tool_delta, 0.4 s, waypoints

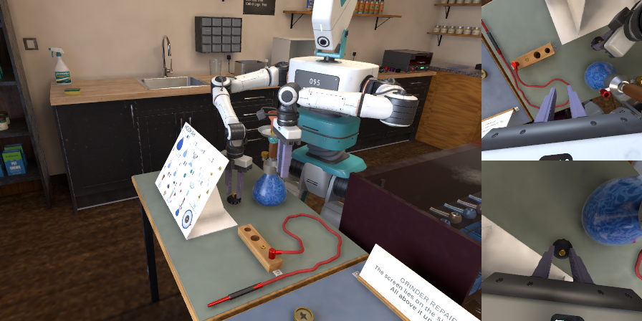R -4 648 1099, 0 100 0, 84 0 -54, 38. L 156 470 949, 0 100 0, -23 0 97, 28. Base. Camera 687, 1 42 91, 100 -3 0

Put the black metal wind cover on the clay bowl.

R499501500500500500473 L500500500 B500500500
